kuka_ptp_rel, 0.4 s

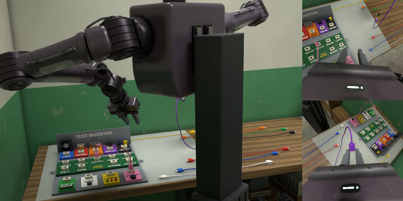R joints 41 107 -66 118 -52 40 -6, 296 -338 1101, -1 66 -75, 91 31 26, 17. L joints 71 47 -102 136 -38 -31 92, 299 -26 1069, 18 -58 -79, -91 -40 9, 34. Torso joints 905. Base. Camera -612 840 1442, 66 -71 -23, -74 -67 -5

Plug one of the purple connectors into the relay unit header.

R: PTP_REL {A1 -1.25, A2 -12.07, A3 -6.09, A4 -0.94, A5 11.15, A6 -2.92, A7 15.98}
R: GRIP(0.0)
L: PTP_REL {A1 -0.28, A2 -0.31, A3 -0.59, A4 -7.15, A5 8.61, A6 14.11, A7 -18.14}
